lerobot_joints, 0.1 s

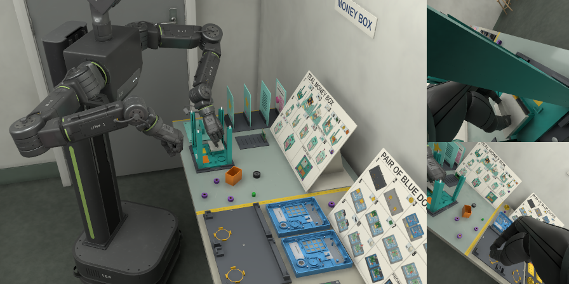R joints 113 91 -103 124 92 -62 5, 430 -328 257, 0 0 -100, 88 48 0, 0, tips 11 34 104, 16 42 105, 5 37 57, -8 35 50, -18 34 46. L joints 83 37 -115 119 28 -46 43, 451 42 49, 27 14 -95, -47 88 0, 15, tips 13 -18 105, 12 -54 106, 6 -37 56, -8 -35 49, -18 -34 45. Torso joints 727. Base. Camera 893 -1364 1092, -25 78 -58, 96 29 -2
{"right_j1.pos": 113.2, "right_j2.pos": 91.5, "right_j3.pos": -102.8, "right_j4.pos": 124.1, "right_j5.pos": 92.3, "right_j6.pos": -61.8, "right_j7.pos": 5.0, "right_grip.pos": 0, "right_thumb_x.pos": 11.4, "right_thumb_y.pos": 33.9, "right_thumb_z.pos": 104.0, "right_index_x.pos": 15.6, "right_index_y.pos": 42.4, "right_index_z.pos": 105.4, "right_middle_x.pos": 5.4, "right_middle_y.pos": 36.9, "right_middle_z.pos": 56.9, "right_ring_x.pos": -8.2, "right_ring_y.pos": 34.7, "right_ring_z.pos": 50.3, "right_little_x.pos": -18.0, "right_little_y.pos": 33.8, "right_little_z.pos": 45.7, "left_j1.pos": 82.9, "left_j2.pos": 37.2, "left_j3.pos": -114.8, "left_j4.pos": 119.1, "left_j5.pos": 27.9, "left_j6.pos": -45.8, "left_j7.pos": 43.3, "left_grip.pos": 19, "left_thumb_x.pos": 13.1, "left_thumb_y.pos": -18.0, "left_thumb_z.pos": 104.7, "left_index_x.pos": 12.5, "left_index_y.pos": -54.4, "left_index_z.pos": 105.9, "left_middle_x.pos": 5.7, "left_middle_y.pos": -36.9, "left_middle_z.pos": 55.7, "left_ring_x.pos": -8.4, "left_ring_y.pos": -35.3, "left_ring_z.pos": 49.0, "left_little_x.pos": -18.5, "left_little_y.pos": -34.1, "left_little_z.pos": 44.8, "t1.pos": 727.2, "forward.pos": 0.0, "left.pos": 0.0, "turn_left.pos": 0.0}

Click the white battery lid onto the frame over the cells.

{"right_j1.pos": 113.3, "right_j2.pos": 91.5, "right_j3.pos": -102.8, "right_j4.pos": 124.1, "right_j5.pos": 92.4, "right_j6.pos": -61.9, "right_j7.pos": 5.0, "right_grip.pos": 0, "right_thumb_x.pos": 12.3, "right_thumb_y.pos": 37.1, "right_thumb_z.pos": 103.0, "right_index_x.pos": 15.0, "right_index_y.pos": 38.6, "right_index_z.pos": 104.1, "right_middle_x.pos": 5.5, "right_middle_y.pos": 36.9, "right_middle_z.pos": 57.0, "right_ring_x.pos": -8.2, "right_ring_y.pos": 34.6, "right_ring_z.pos": 50.3, "right_little_x.pos": -17.8, "right_little_y.pos": 33.8, "right_little_z.pos": 45.9, "left_j1.pos": 81.6, "left_j2.pos": 36.9, "left_j3.pos": -115.0, "left_j4.pos": 118.2, "left_j5.pos": 26.5, "left_j6.pos": -45.2, "left_j7.pos": 43.6, "left_grip.pos": 0, "left_thumb_x.pos": 13.7, "left_thumb_y.pos": -26.1, "left_thumb_z.pos": 103.5, "left_index_x.pos": 13.5, "left_index_y.pos": -46.6, "left_index_z.pos": 104.1, "left_middle_x.pos": 5.7, "left_middle_y.pos": -37.1, "left_middle_z.pos": 55.3, "left_ring_x.pos": -8.5, "left_ring_y.pos": -35.6, "left_ring_z.pos": 48.7, "left_little_x.pos": -18.3, "left_little_y.pos": -34.6, "left_little_z.pos": 44.4, "t1.pos": 726.6, "forward.pos": 0.0, "left.pos": -0.1, "turn_left.pos": 0.0}
